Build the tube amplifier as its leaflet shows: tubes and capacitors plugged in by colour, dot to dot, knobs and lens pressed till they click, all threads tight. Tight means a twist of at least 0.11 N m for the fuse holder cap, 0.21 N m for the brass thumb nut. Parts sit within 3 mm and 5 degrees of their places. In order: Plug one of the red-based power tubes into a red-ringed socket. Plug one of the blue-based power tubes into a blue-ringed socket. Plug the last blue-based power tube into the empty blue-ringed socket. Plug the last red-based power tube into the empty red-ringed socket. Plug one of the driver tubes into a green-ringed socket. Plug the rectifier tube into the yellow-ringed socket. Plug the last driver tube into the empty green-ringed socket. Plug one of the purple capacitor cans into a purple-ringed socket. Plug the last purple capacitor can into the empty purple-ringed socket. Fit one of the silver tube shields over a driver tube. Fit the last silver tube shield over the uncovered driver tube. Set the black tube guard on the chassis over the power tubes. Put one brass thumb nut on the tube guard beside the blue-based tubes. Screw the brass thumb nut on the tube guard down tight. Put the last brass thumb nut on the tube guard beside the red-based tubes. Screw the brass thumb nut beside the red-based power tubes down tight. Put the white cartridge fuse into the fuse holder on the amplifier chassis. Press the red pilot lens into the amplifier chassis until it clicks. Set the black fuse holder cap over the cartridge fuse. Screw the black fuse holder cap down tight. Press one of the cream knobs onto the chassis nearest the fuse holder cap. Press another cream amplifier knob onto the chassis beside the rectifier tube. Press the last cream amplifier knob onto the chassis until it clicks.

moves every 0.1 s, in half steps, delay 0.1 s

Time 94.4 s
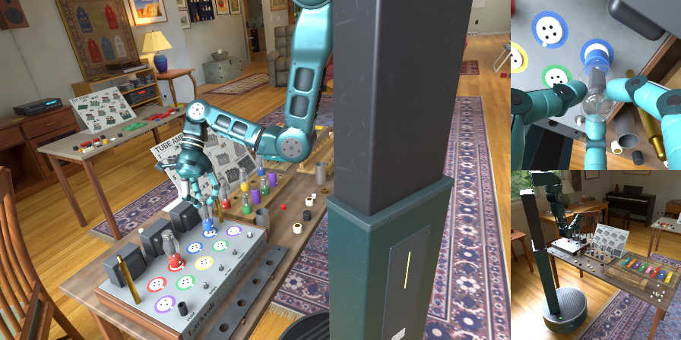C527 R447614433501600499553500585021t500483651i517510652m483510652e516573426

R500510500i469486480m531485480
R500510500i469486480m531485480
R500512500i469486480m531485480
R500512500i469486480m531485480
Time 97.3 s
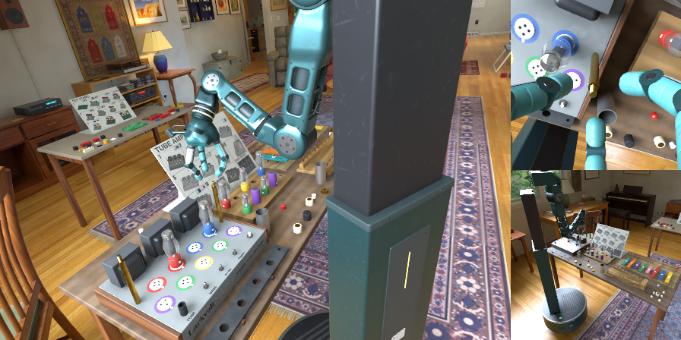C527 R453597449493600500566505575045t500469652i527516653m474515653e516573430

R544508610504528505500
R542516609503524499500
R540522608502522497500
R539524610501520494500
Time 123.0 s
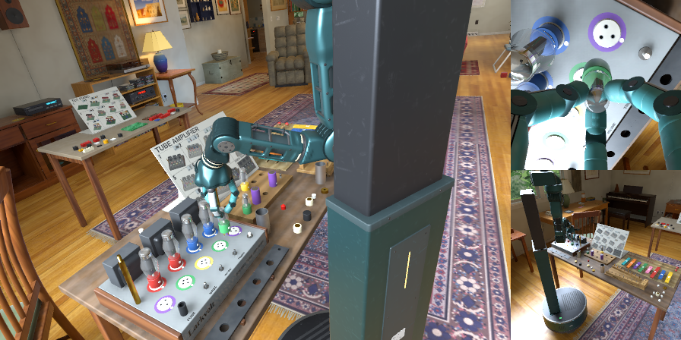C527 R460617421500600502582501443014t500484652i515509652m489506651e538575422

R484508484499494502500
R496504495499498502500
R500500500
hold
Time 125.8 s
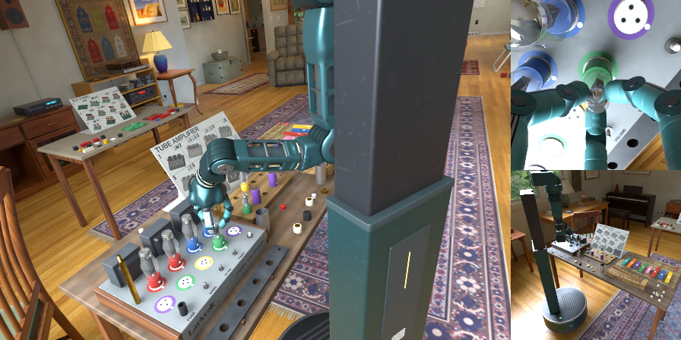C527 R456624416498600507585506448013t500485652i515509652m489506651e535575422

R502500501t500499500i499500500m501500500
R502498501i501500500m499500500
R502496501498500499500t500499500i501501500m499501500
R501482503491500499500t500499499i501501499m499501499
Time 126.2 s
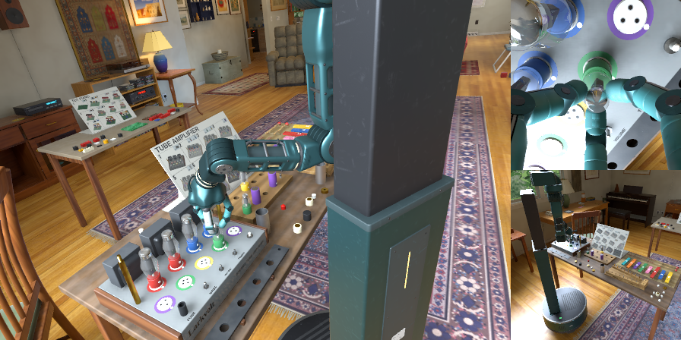C527 R456624416498600508585506448017t500482653i516509653m488507652e535575422

R505466508487502499500t500498499i502501499m498501499
R523458521489506498500t500491500i507504500m491505500
R544460536496514500500t500489501i509505501m487507501
R562470556500524500500i507504501
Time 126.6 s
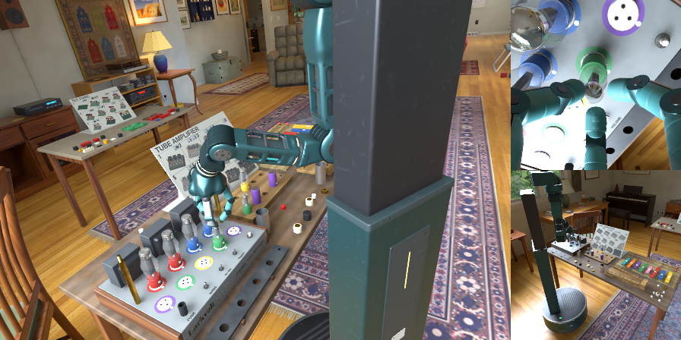C527 R459618418499600501584501446023t500479652i519511652m485509651e537575422

R575482573500532500500t500496500
R575492585501542498500
R569498590501548498500
R559504596503554499500
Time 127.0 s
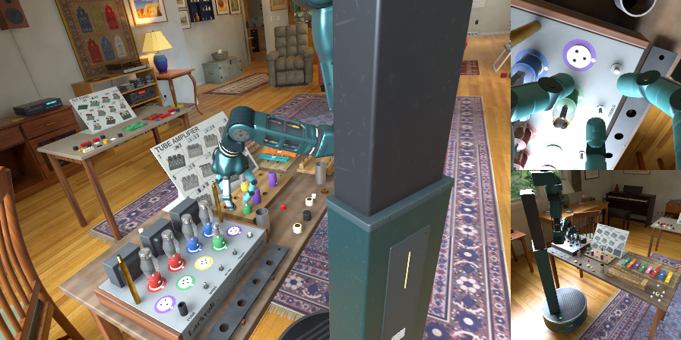C527 R473614433499600500569501428042t500471653i525515653m474515652e550573421

R551510602503556499500
R538514609501554498500
R524514612501548498500
R510514616503540499500
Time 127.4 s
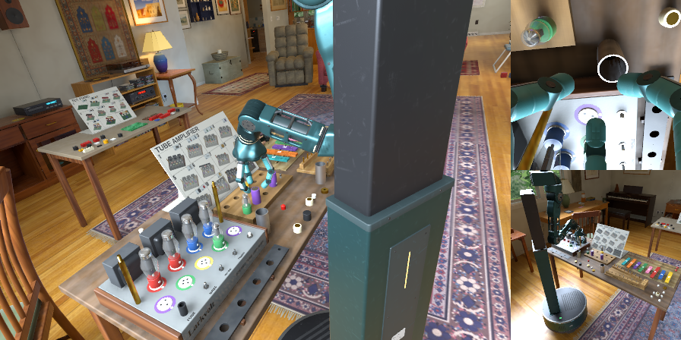C527 R485615454499600500535500407043t500471652i525515653m474515652e550572412

R497514617503532499500
R483514618503524499500
R471514615503516499500
R460514609504510498500
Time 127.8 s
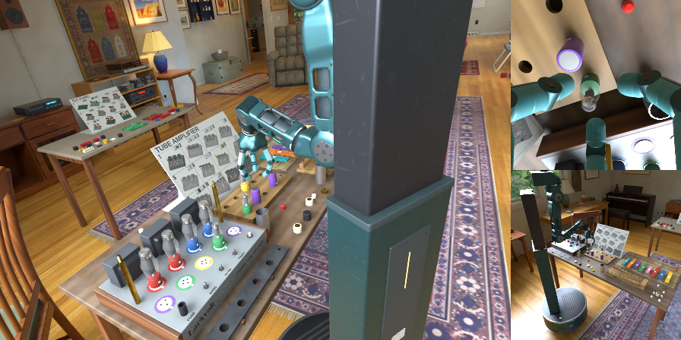C527 R485618479499600500511500401043t500471652i525515653m474515652e534575417

R454514605503506499500
R453514591
R456512574
R465512554
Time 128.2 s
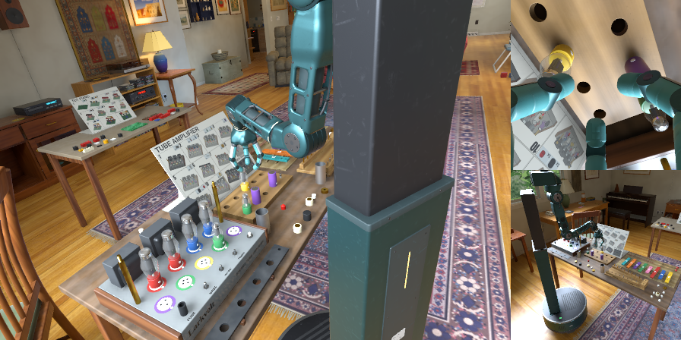C527 R476622500500600500506500400043t500471652i525515653m474515652e520573433

R474512536
R487508518
hold
hold
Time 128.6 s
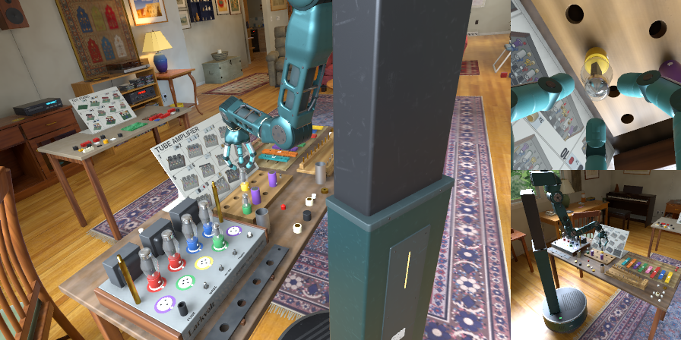C527 R471624509500600500506500400043t500471652i525515653m474515652e514571440

hold
R498514499t500503500i497498500m502499500
R498528499t500505500i495497500m504498500
R500530500t500505500
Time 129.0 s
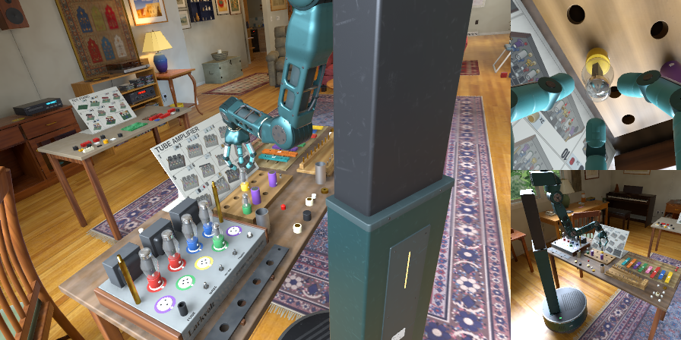C527 R471625509500600501506501400042t500471652i525515653m474515652e514571440

R500524500t500505500i495497500m504498500
R500514500t500505500i495497500m504498500
R500508500t500505500i495497500
Rt500505500i495497500m504498500
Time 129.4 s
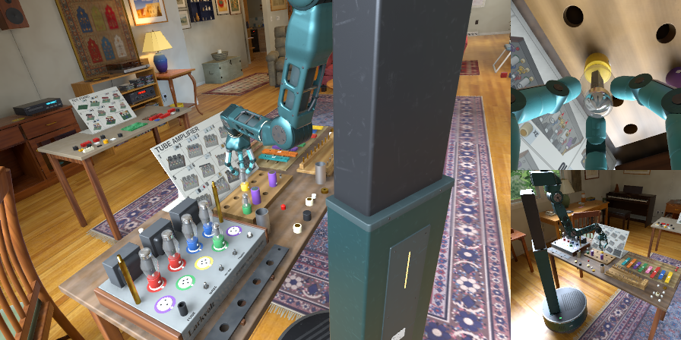C527 R471630509500600501506501400030t500478652i519511653m479512652e514571440

Rt500505500i495497499m504498500
Rt500505500i495497499
Rt500504498i494496497m505497498
Rt500512493i483490490m516491491
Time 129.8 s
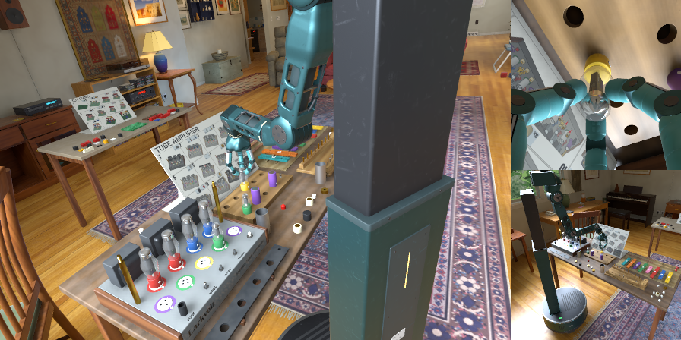C527 R471631509500600501506501400022t500482653i516509653m481511653e514571440

Rt500520488i474485481m526485483
Rt500522487i471484479m528484481
Rt500516492i478488486m521488488
Rt500514493i480489488m519489489
hold
R500498500
R500488500e500488500
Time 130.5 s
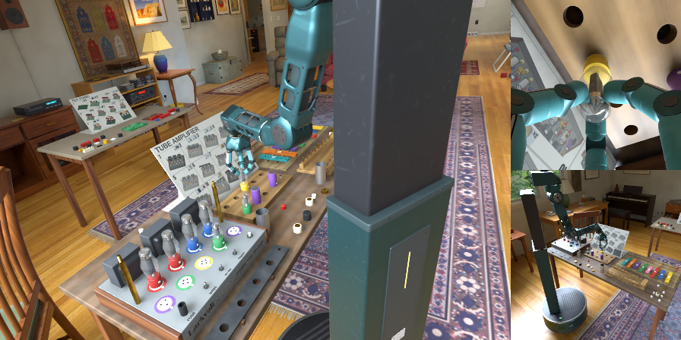C527 R471631509500600501506501400019t500484652i514508652m482510652e514571440

R500472500e500472500
R500460500e500460500
R500456500e500458500
R500460500e500458500
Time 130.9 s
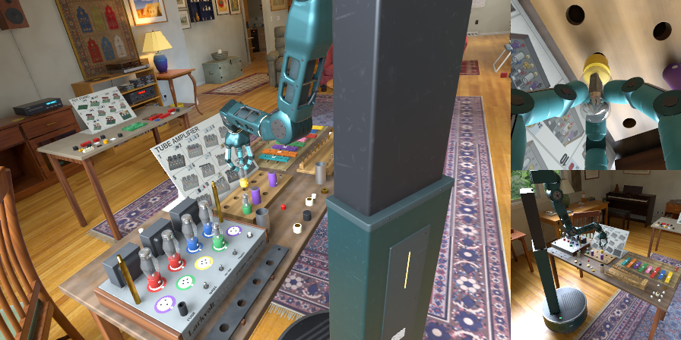C527 R471625509500600501506501400019t500484652i514508652m482510652e514566440

R500474500e500470500
hold
hold
hold
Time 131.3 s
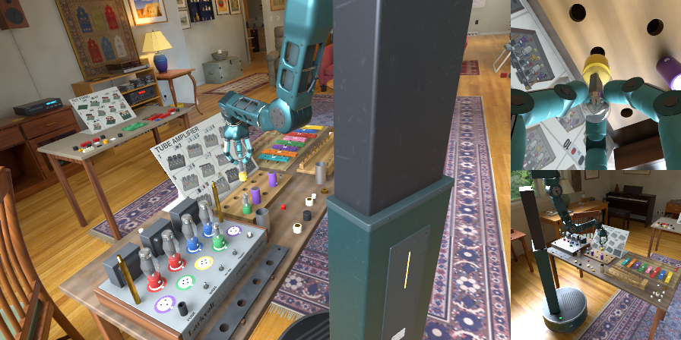C527 R471620509500600501506501400019t500484652i514508652m482510652e514560440

hold
R500474496
R502448489498502499500
R503434472
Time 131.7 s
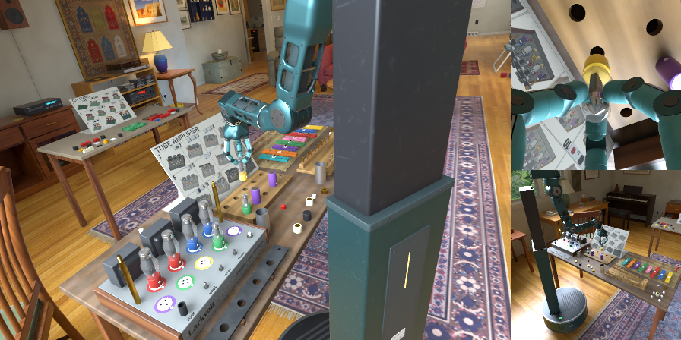C527 R471618509500600501506501400019t500484652i514508652m482510652e514560440

R506434448t500517491i477488485m522487486
R507444418t500519490i475486483m525486484
R506458392t500521488i472485480m527484481
R503472378
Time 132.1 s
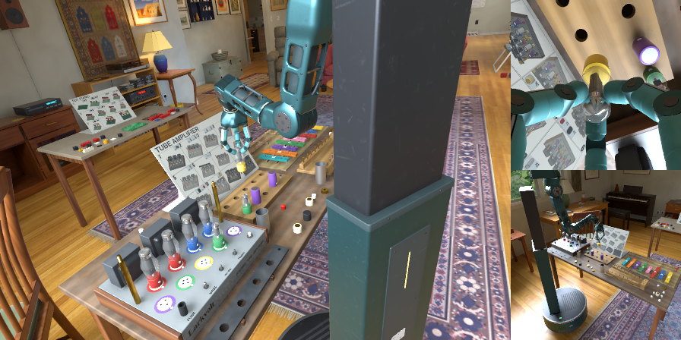C527 R472604498500600501505501400018t500484651i514508652m483510651e518562434

R499480376i472485481
R492484377i472485481
R487484378
R481484379
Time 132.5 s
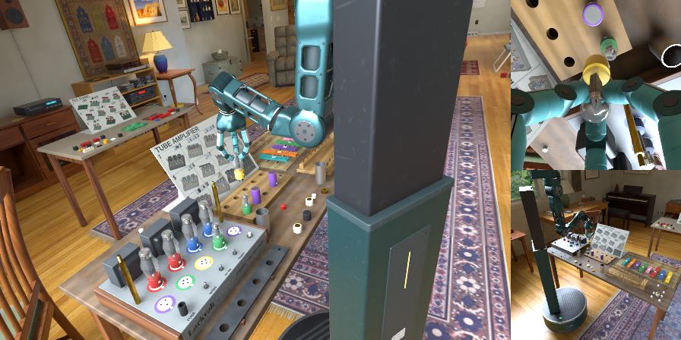C527 R471599472500600501505501400018t500484651i514508652m483510651e527564423

R477484379
R471484378499498502500
R465484379500494504500
R461484381502488513500
